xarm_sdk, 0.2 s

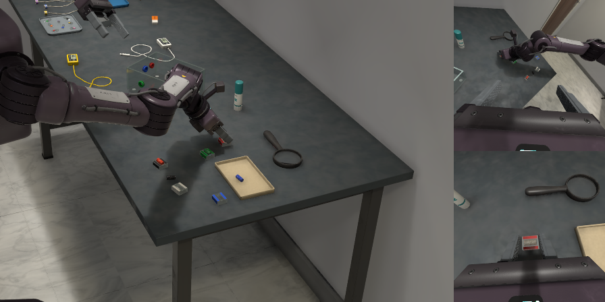R 710 -67 28, 62 -14 -77, -22 -98 0, 37. L 485 158 308, 20 -78 -60, -77 -50 39, 110. Camera -399 -1550 1172, 51 67 -54, 81 -58 4
right.set_servo_cartesian([710.0, -67.4, 28.1, -180.0, -39.7, -12.4])
right.set_gripper_position(287)
left.set_servo_cartesian([484.6, 158.4, 308.5, 146.9, -44.6, -32.5])
left.set_gripper_position(850)

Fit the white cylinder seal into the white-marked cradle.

right.set_servo_cartesian([709.9, -68.3, 28.2, -180.1, -39.7, -12.4])
right.set_gripper_position(148)
left.set_servo_cartesian([484.7, 158.4, 308.4, 147.0, -44.6, -32.6])
